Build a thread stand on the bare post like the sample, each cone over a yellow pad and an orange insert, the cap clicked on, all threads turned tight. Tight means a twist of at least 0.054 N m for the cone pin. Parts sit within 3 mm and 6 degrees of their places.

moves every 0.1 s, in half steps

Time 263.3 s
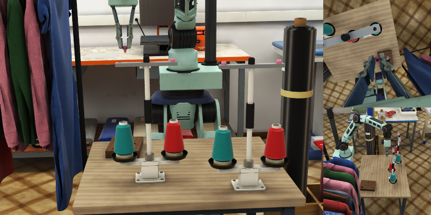C515 R468547640499600501400499497014e523482711

R496490396
R498506407
R499512430
R499508462
hold
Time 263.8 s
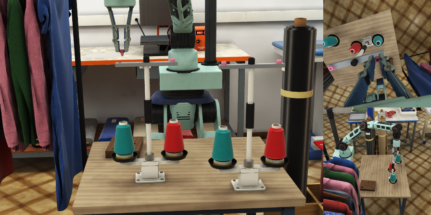C515 R468548622499600500400499497014e513497695

hold
hold
R492510503
R485520506
R486524504
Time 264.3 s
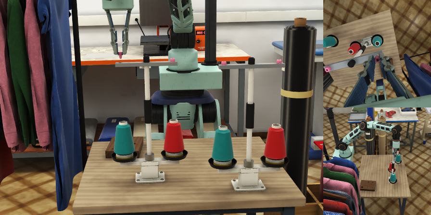C515 R466550623499600500400499497014e513497696

R494524503e512500496
R500522500e514500496
R502518500e508500499
R500516500e504502499
R498514500e504500499
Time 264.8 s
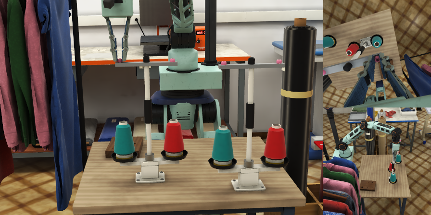C515 R466556623499600500400499497014e515497695

R500508500e504500499
hold
hold
hold
R500500500500500500515
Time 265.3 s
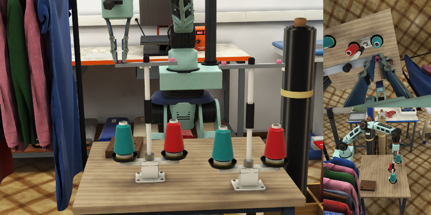C515 R466556623499600500400499497014e515497695

hold
hold
hold
hold
hold
R500492500
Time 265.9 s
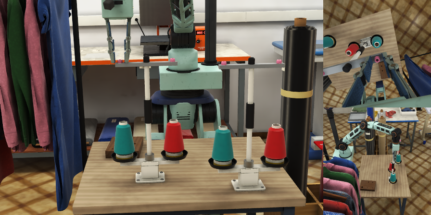C515 R466556623499600500400499497029e515497695

R500476500
R503456510
R509436525
R519438550
R531462577
